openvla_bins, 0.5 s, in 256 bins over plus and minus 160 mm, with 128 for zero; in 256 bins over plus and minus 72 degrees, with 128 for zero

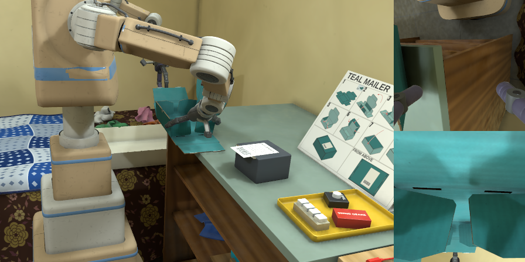R -16 -21 1456, -29 31 90, -94 6 -33, 126, tips 0 -92 134, 0 91 136. L -143 -179 1807, 13 97 -18, -30 21 93, 80, tips 0 49 146, 0 -48 147. Base. Camera 1336, 5 -94 -34

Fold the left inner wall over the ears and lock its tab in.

128 128 128 128 128 128 255 128 128 128 128 128 128 136 154 98 120 128 118 95 128 114 127 128 145 127 128 128 128
